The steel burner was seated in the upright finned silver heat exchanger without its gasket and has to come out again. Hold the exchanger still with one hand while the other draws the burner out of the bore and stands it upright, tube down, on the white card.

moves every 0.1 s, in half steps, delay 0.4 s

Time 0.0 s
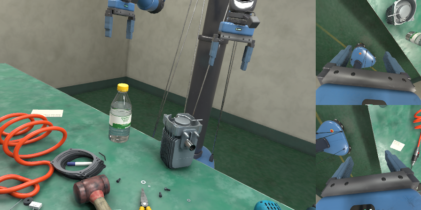C521 R465528494500600493432495426094e494489570 L560533440499600499400500504094e584499513

hold
R502500499498498501500
R505502497498494504500 L497500499498500501500
R509506492497490507500 L495502496496500501500
R512510485494484509500 L495504496496500501500
R514514481492478513500 L493504493493502500500
R519516478489472517500 L489504490491502501500
R521518474489470517500 L487506487489502502500
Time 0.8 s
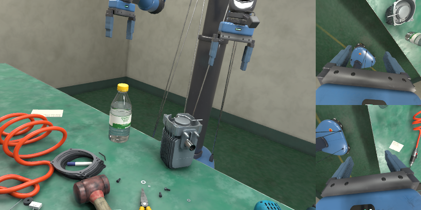C521 R466528493499600492435493425094e495490570 L559533440499600498400499504094e584499513

R521518474489470517500 L484508487488502500500
R521518474488470518500 L480508484486502500500
R524518475488468518500 L478510481482502502500
R523516473488468518500 L478512481482502502500
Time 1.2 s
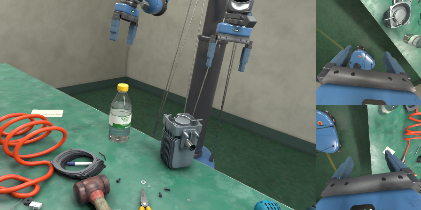C521 R469531489491598484451482415094e498492572 L557534438499600492400499505094e583500514

R523518473488470518500 L478512481482502502500
R523518473488470518500 L477510479482502502500
R524518475489470517500 L477508479482502502500
R523516473489470517500 L477510479482502502500
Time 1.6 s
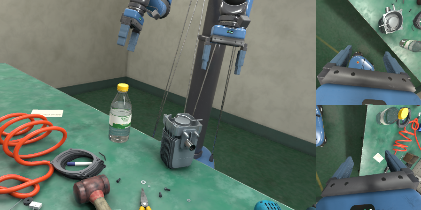C521 R474536483483595473476469408094e503494575 L553536434498598481400499506094e583501516

R525516472488470518500 L477510479482502502500
R524516475488470518500 L478510481482502502500
R524516475488470518500 L476510482481504503500
R526516474488468518500 L476510482481504503500
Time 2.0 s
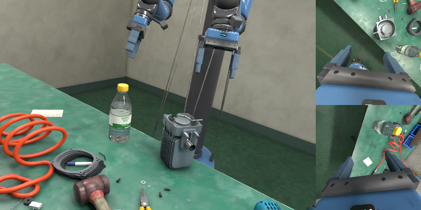C521 R479540477479589460502460409094e506497578 L548539429496595468400499508094e582501519

R526516474489468517500 L478508481482502502500
R526518474489470517500 L477510479482502502500
R526516474488470518500 L477510479482502502500
R527516475488470518500 L478510481482502502500
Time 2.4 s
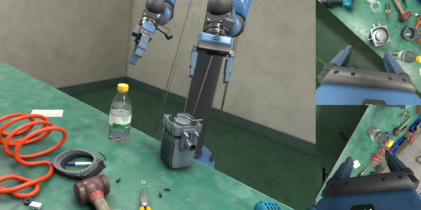C521 R485543470478582447529454416094e509498580 L543541425494589455401498511094e582502521

R527516475488470518500 L478508481481502500500
R527516475488468518500 L476508482481502500500
R526514474489470517500 L476508482482504502500
R527514473489470517500 L479508483483504504500
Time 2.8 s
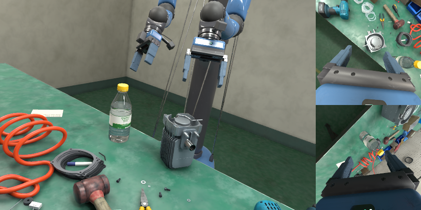C521 R490547465481574435554453430094e510499582 L537543420492582444401498512094e581502523

R529516474489470517500 L482508483485502503500
R528518477489470517500 L484506487487500502500
R528516477488468518500 L485504488488500500500
R526514478488472515500 L487504492491502501500
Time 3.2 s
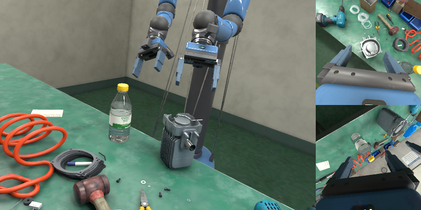C521 R496551459488566426574456449094e511499581 L532545416490574433401499515094e580502523

R522512483492476513500 L491502494494502502500
R517508486493482512500 L495500496496502501500
R509506492495488508500 L496500498496500501500
R505502497 L499500498
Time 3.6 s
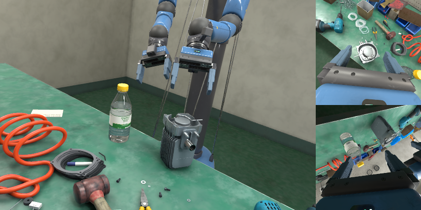C521 R503555453498558419589463472094e511497578 L529547413488567427401500515094e579502523

R502500499500498500500 L499500498
R503500501500498500500
hold
hold
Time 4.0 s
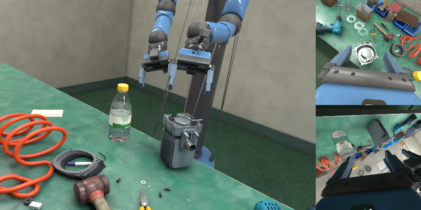C521 R506557450504554416594469484094e510495574 L528548412488564424401500516094e579502523

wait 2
L501498502
hold
Re501512504 Le500510500
hold
Re500520507 L500498500e500516500
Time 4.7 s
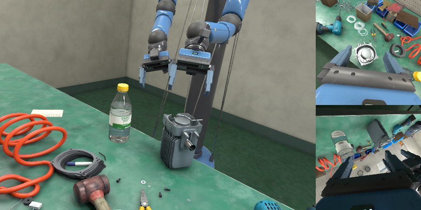C521 R506557450505554416594469485094e510494573 L528548412487564424401500516094e579502523

Re501522509 Le500516500
Re501524509 Le500520500
R500496500e500522507 Le500518500
Re501526509 Le500522500
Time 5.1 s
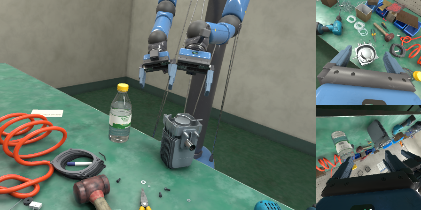C521 R506557450505554416594469485094e510496574 L528547412487564424401500516094e579503523

R500498500e500528507 Le500524500
Re500530507 Le500526500
Re500532507 Le499526498
Re500534507 Le499528498
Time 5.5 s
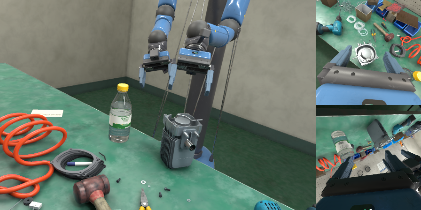C521 R506556450505554416594469485094e510501576 L528547412488564424401500516094e579507523

Re502534506 Le498530497
Re502536506 L500498500e498532497
Re501538504 Le498534497
R500498500e501540504 Le497536495
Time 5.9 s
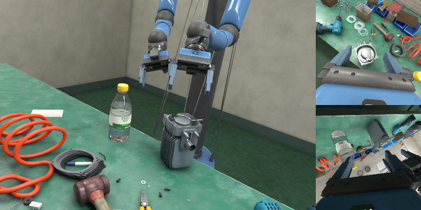C521 R506556450505554416594469485094e510508577 L528547412487564424401500516094e579513523

Re499540503 Le497536495
Re501540502 Le496536493
Re500540500 L500498500e495536492
Re500540500 Le495536492
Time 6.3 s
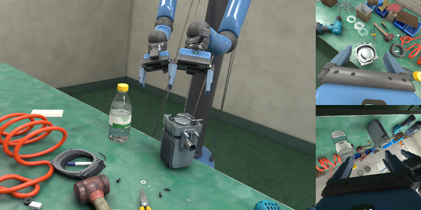C521 R506557450505554416594469485094e511516579 L528547412487564424401500516094e578520523

Re499538498 Le495536492
Re501538497 Le493536490
Re499538496 Le492536488
Re499538496 Le492536488
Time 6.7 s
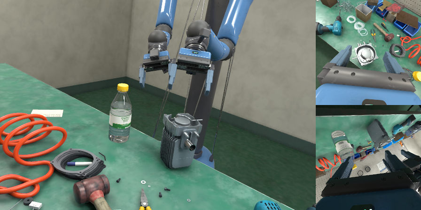C521 R506556450505554416594469485094e511525579 L528547412488564424401500516094e578528521

Re498538494 Le492534488
Re500536493 Le491534487
Re500536493 Le491532487
Re499536491 Le491532487
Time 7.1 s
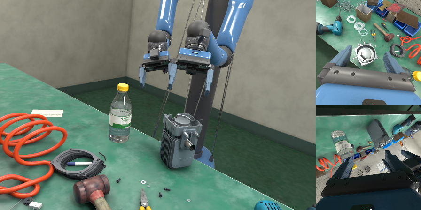C521 R506556450505554416594469485094e511533579 L528547412487564424401500516094e576536519

Re499536491 Le490532485
Re498536489 Le490532485
Re500534488 Le489532483
Re500534488 Le489530483
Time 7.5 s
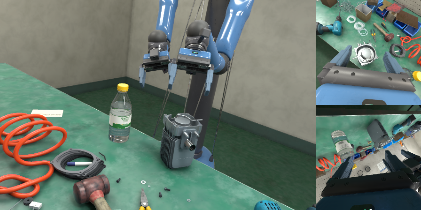C521 R506556450505554416594469485094e510542577 L528547412487564424401500516094e574544517

Re500534488 Le489530483
Re498534487 Le489530483
Re498532487 Le488528482
Re498532487 Le488528482
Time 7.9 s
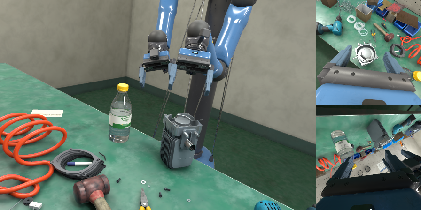C521 R506556450505554416594469485094e510549575 L528547412487564424401500516094e572551513

Re499532484 Le488528482
Re499530484 Le488526482
Re499530484 Le488524482
Re499528484 Le488524482
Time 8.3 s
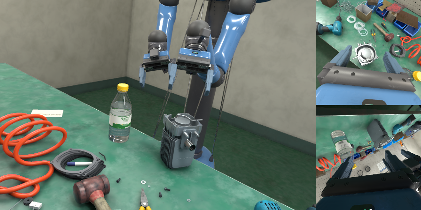C521 R506556450505554416594469485094e510557572 L528547412487564424401500516094e570558510

Re498528482 L500500500e487524480
Re498528482 Le487524480
R500500500e498528482 Le487522480
Re498526482 Le487522480
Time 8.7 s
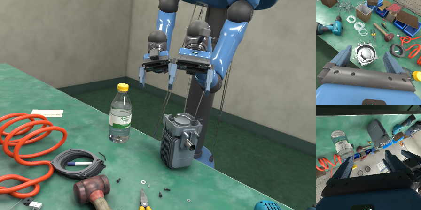C521 R506556450505554416594469485094e510564569 L528547412487564424401500516094e567564505

Re498526482 Le487520480
Re498524482 Le487520480
Re499522484 Le489516483
Re498518487 Le490514485
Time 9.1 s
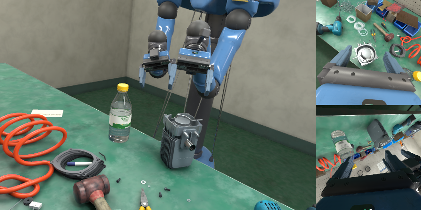C521 R506556450505554416594469485094e509570565 L528547412487564424401500516094e564569501

Re500516488 Le492512488
Re500514488 Le492512488
Re498512489 Le493510490
R500502500e499512491 L500502500e495508492
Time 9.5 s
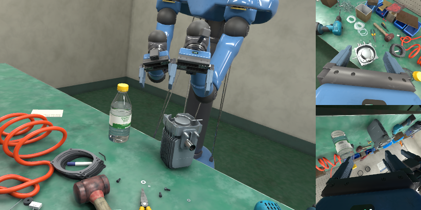C521 R506556450505554416594469485094e509575561 L527547412487564424401500516094e562573497

Re500510493 Le495508492
hold
Re498508494 Le496506493
hold
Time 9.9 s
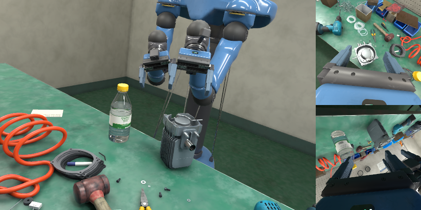C521 R506556450505554416594469485094e509578558 L528547412487564424401499516094e560575494

hold
Re501504497 Le499502498
hold
hold
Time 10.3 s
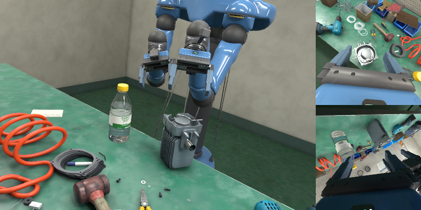C521 R506557450505554416594469485094e509580557 L528548412487564424401500516094e559577493

hold
hold
R504506495498496501500 L500502500500500500460
R507514486498492504500 L501504497500500500460
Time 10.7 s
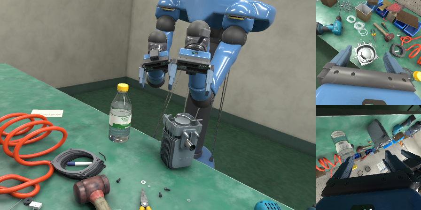C521 R506557450505554416594469485094e508581556 L527547412488564424401500516094e558577492

R511528473495488508500 L501506497500500500460
R520540461492480513500 L499506496
R525552450491474515500 L498508494502500499500
R528558444489470517500 L499512491502500499468
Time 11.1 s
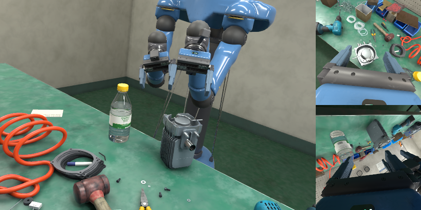C521 R506557449506554416594469487094e508581556 L527548412487564424401500516094e558577492

R530562440488470518500 L500514488
R530562440488470518500 L498518487
R530562440488468518500 L497518485502500499500
R529560438488470518500 L497520485
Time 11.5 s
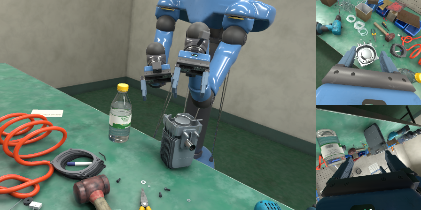C521 R511567440515550415598479504094e509581557 L527549410488565425401500516063e559577492

R528554436490476514500 L497518485503500501500
R529546438494484509500 L497518488
R524532449 L498514489
R517520460498498501500 L499512491
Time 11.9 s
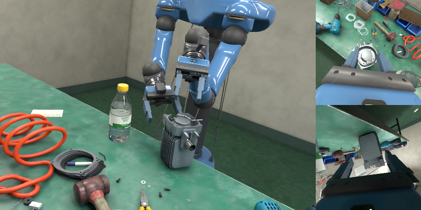C521 R517581426529545416596493529094e508578553 L527553407488566425401500516053e560578492

R512512471 L500508493
R509508480500500500485 L499506496
R505504490 L499504496502500499500
hold
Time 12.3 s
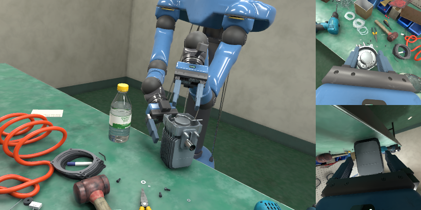C521 R523590414534544417592500538094e509565543 L526557404488566426401500516053e561579492

L500500500
hold
hold
hold
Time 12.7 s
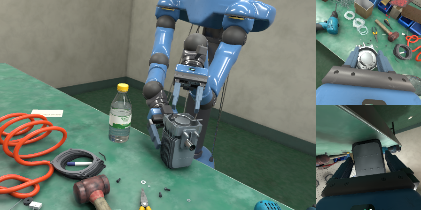C521 R525592410535543417592500538094e509556538 L526559403488567427401500516053e561579492

hold
hold
L500508500
L499516498
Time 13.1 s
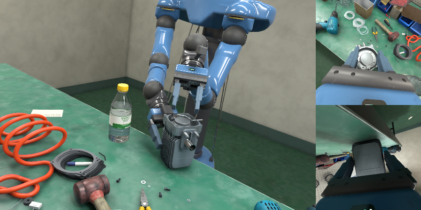C521 R524592410535543417592500538089e509556538 L526559403488567427401500516053e561579492

L499524498
L500530500
L500530500
L500524500
L501518502
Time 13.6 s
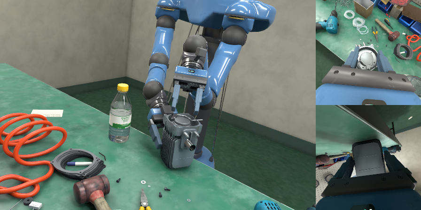C521 R524592410535543417592500538089e509556538 L526561403488567427401500516053e561579493

L501514502
L500508500
hold
hold
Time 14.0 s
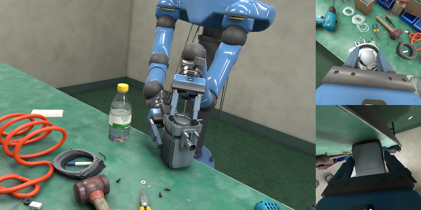C521 R524592410535543417592500538089e509556538 L526567403488567427401500516053e563582495

L501498502500500500460
L501498502500500500460
L500500500500500500460
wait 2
L500498500500500500490
L500498500500500500490
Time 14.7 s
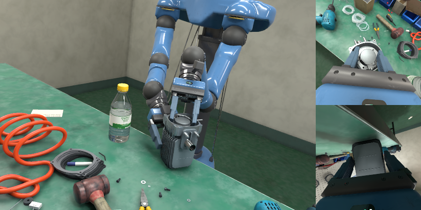C521 R524592410535543417592500538089e509556538 L526569403488567427401500516053e563583496

L501498502498500501490
hold
hold
hold
hold
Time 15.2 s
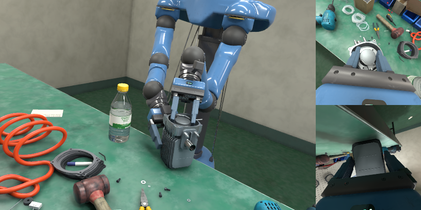C521 R524592410535543417592500538089e509556538 L526569402489567427401500516047e563583496

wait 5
L500488500
L500478500
L501466502
L501454502
L500440500
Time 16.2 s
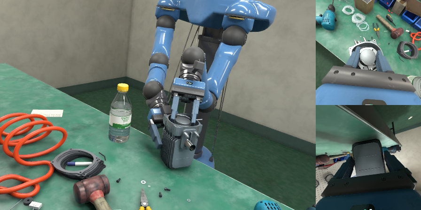C521 R524592410535543417592500538089e509556538 L526569403488567426401500516047e564584496

L498430501
L499428503
L501434502
L500450500
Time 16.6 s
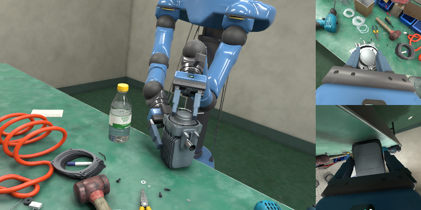C521 R524592410535543417592500538089e509556538 L526562403488567426401500516047e562580493

L500468500
L501484502
hold
hold
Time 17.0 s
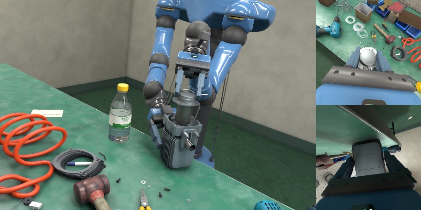C521 R524592410535543417592500538089e509556538 L526548403488567426401500516047e558572487

hold
R501498502500500500510 L490498499500502500500
L475498498500504500500
L452498496500506500500
